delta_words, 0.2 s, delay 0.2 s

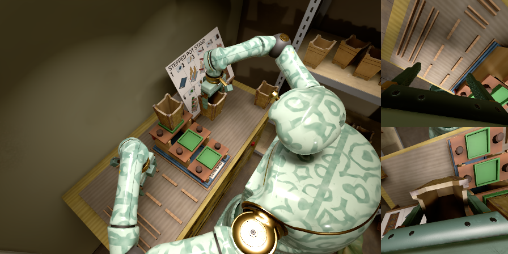R 77 669 615, 0 100 0, -65 0 -76, 90. L -185 735 280, 0 100 0, 30 0 95, 110. Base. Camera 1739, -2 82 57, 100 3 0

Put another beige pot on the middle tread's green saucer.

R left 60 up 20 near 76 ccw 2 close 10 L right 0 tipaway 0 B500500500
